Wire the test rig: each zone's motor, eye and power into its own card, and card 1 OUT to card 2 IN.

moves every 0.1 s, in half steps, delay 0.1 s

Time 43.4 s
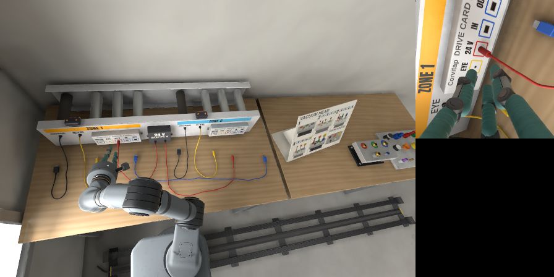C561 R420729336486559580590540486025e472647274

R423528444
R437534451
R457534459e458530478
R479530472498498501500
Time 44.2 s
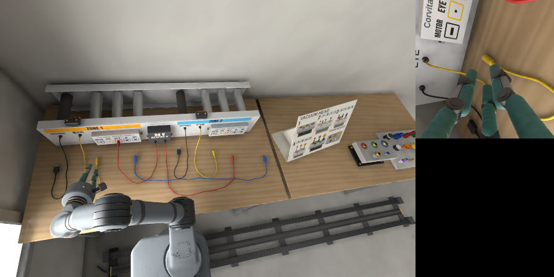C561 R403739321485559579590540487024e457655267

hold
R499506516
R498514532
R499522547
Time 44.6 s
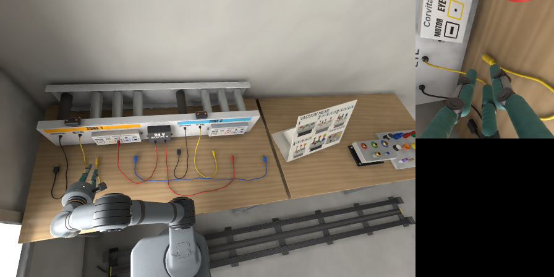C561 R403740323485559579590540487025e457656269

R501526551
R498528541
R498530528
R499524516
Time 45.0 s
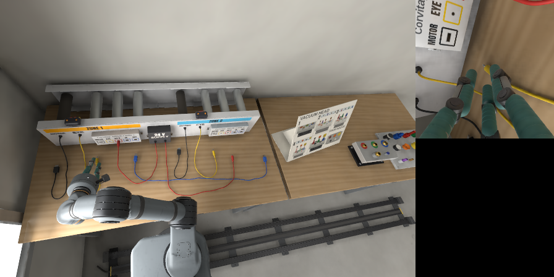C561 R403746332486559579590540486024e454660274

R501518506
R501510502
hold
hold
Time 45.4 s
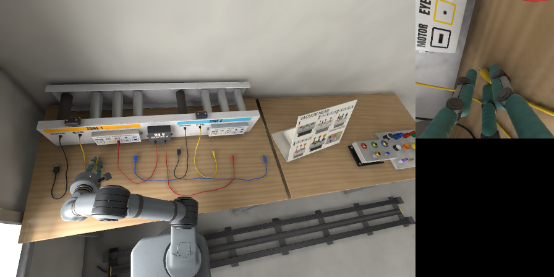C561 R403749334485559580590541487024e454662275

R498504501500500500490
R498504501500500500490
R498504501500500500490
R498502501500500500480
hold
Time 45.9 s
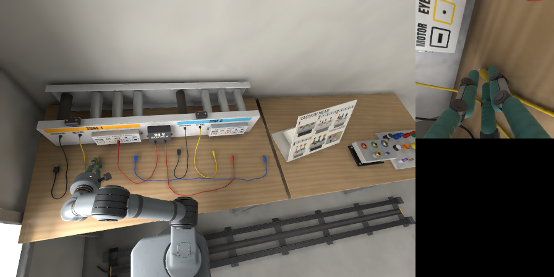C561 R403749334486559580591540487017e453662274

hold
hold
hold
R500492500
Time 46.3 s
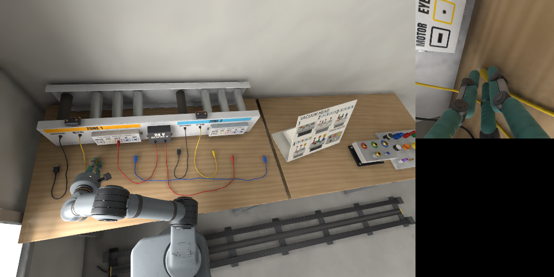C561 R403749334486559580591540487016e453662274

R500478500
R510462502
R525448505
R546446513500502500500
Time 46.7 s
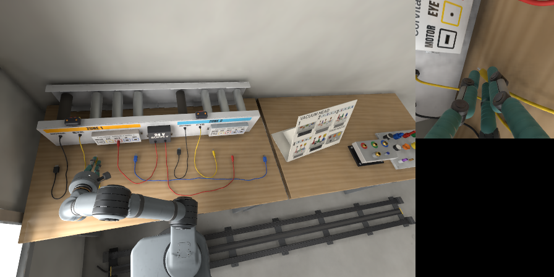C561 R404743334485559580591540487015e458657275

R569460522
R565478532
R546488544
R521496543
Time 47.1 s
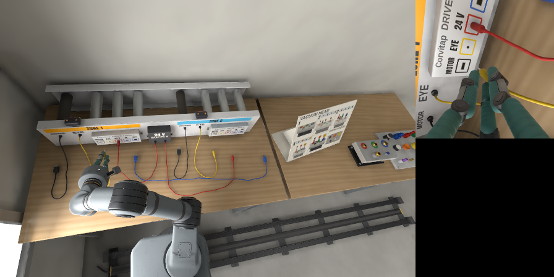C561 R416736340486559580590541486015e470651278

R506500535
R500500522500502500500
hold
hold
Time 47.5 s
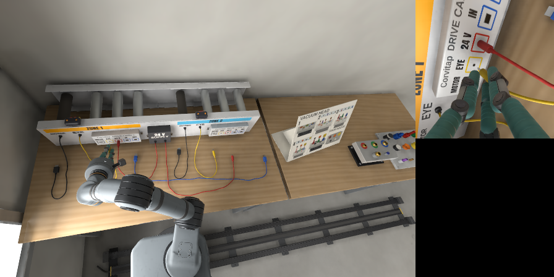C561 R418735346487559580590540485015e470651281

hold
hold
R499498507
R497498513
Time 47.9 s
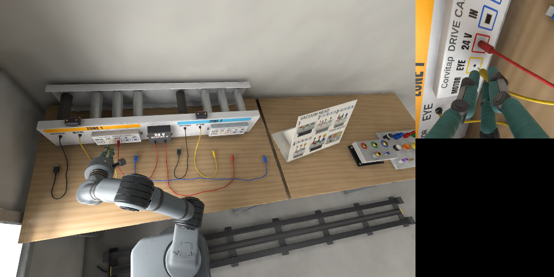C561 R418735346487559580590540485015e470651281

R498500514
R497500513
R498500514
R498500519
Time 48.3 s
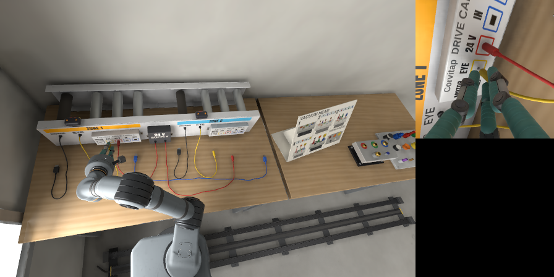C561 R417735349487559579590540485015e470652282

R500500522
R502500526
R503500528503500501500
R503502532
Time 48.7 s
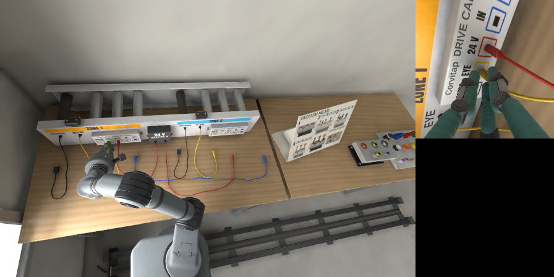C561 R417735351486560579591540485015e471652284

R503502532
hold
R503500519
R501500511
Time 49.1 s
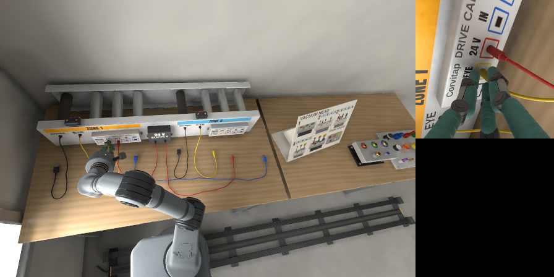C561 R417735352486560579591540486016e471652284

R500500504
R500500500
R499500498
hold
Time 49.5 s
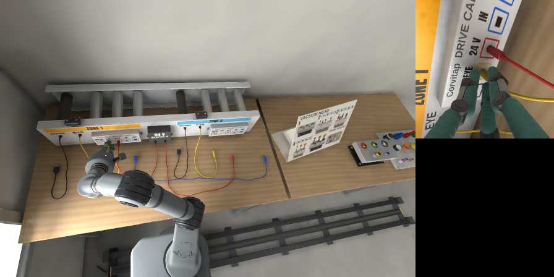C561 R417735352486559580590540486016e470652283

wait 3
R498498496
hold
hold
R498498496500500500510
R498498496500500500509
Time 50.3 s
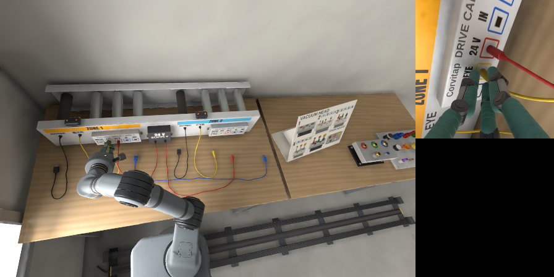C561 R417735352487559580590540485016e470652283

hold
R499500498
R502496495
R503488483
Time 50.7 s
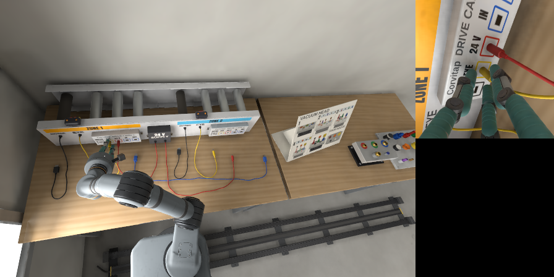C561 R417735351487559580590540485025e470652283

R497478463
R490470445
R470470435
R446480435
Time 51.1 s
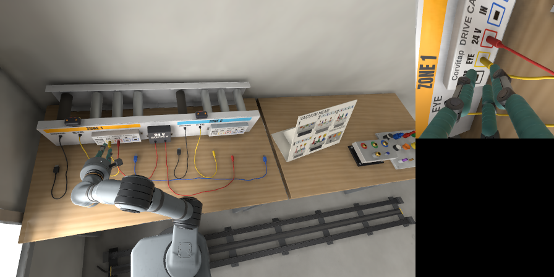C561 R414729340486559580590541486025e470649277

R423494440502500499500
R412506448504500500500
R409510452505500502500
R408510454507500501500
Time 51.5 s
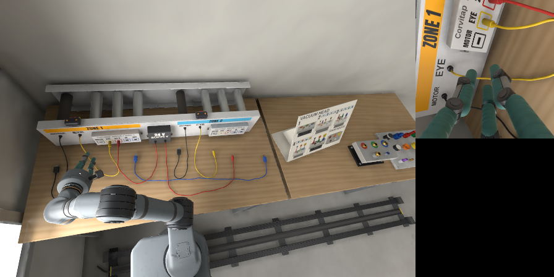C561 R397729328486557581590541486025e455653271

R408510454507498501500
R405510453505498502500e423548467
R408510454505498502500
R411512455505498502500
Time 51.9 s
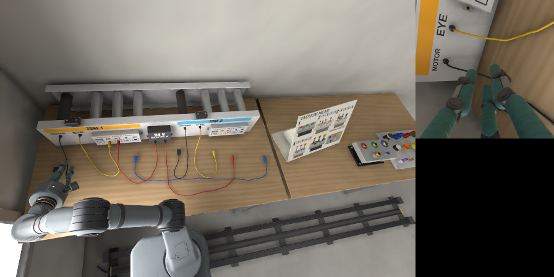C561 R377731319486554583590542488025e438663263

R417518454505498502500
R431524456506498504500
R454526465506498504500
R477524476505498502500
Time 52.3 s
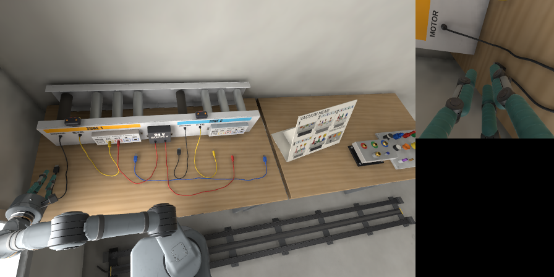C561 R362736309485550585590543490025e425672255

R493518486
R499510494
hold
R501500502
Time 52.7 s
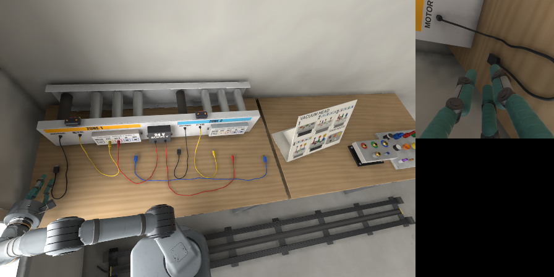C561 R361739307485549586590543491025e424675254

hold
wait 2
R501500502
hold
hold
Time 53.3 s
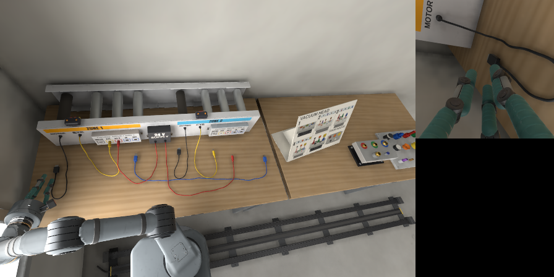C561 R362738308484549586590543491025e424674254

hold
R499506516502500499510
R499514534
R498524550
R496528551
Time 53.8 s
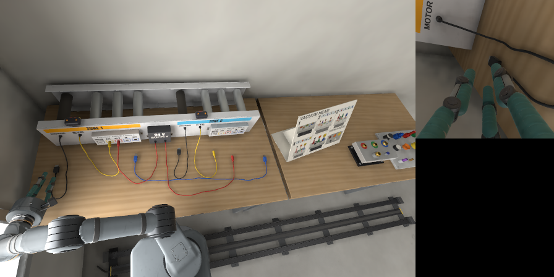C561 R361740312485548586590543492035e423676257

R496530542
R499530530
R499524516
R499518507
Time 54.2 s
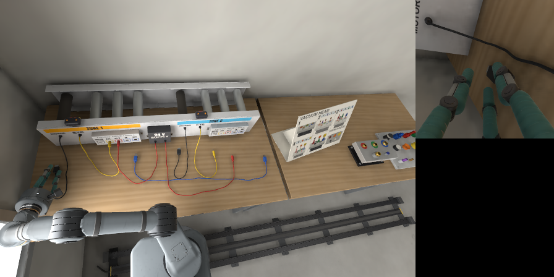C561 R361747321485548586590543491035e422681262

hold
R500506500
hold
hold
R500506500498500501490
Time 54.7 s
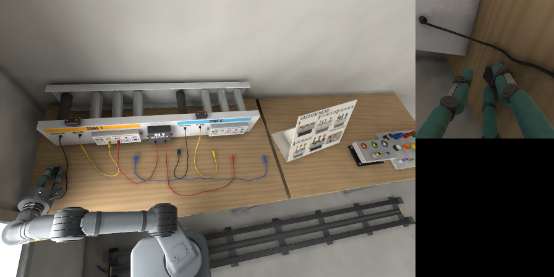C561 R361748321485548586590543492035e422681262

R500506500498500501490
R498504501500500500467
R498502501500500500500
hold
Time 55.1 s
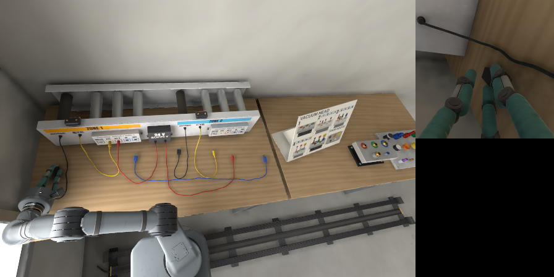C561 R361748321485548586590543492026e422681262

hold
hold
hold
R500492500
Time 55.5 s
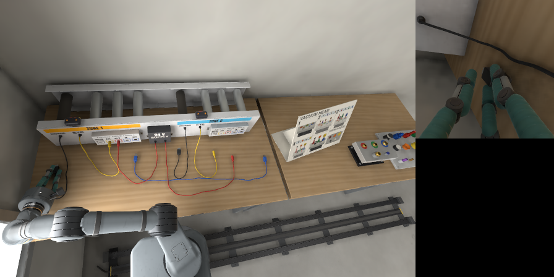C561 R361748321485548586590544492025e422681262

R503478501
R514462502
R534452505
R560454513
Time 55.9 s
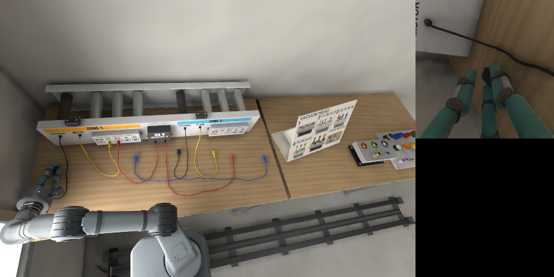C561 R363743321484549586590544492025e426675263

R585466518
R602480521e580454521
R606488521
R609492522
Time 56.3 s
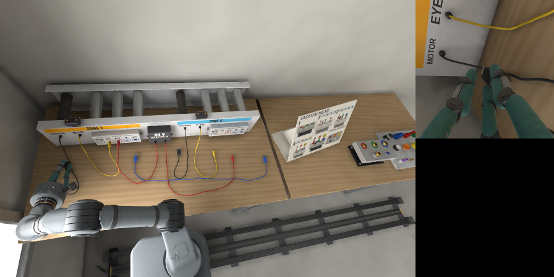C561 R381737325484548586589544492025e443664267

R607492523499504498500
R597494534
R583496550
R557498561
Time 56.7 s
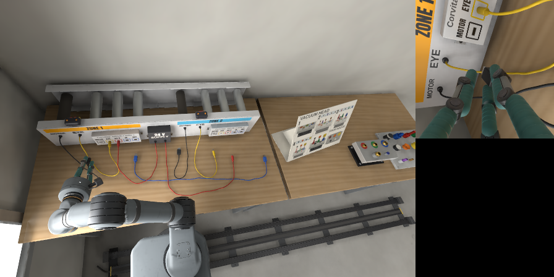C561 R403735331485548586590544491025e458657271

R526498561
R506500553500502500500
R499500538
R498500523
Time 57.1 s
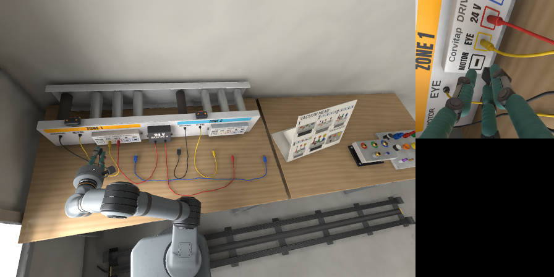C561 R408735343486549586590543490025e460657278

hold
hold
R499500498
hold
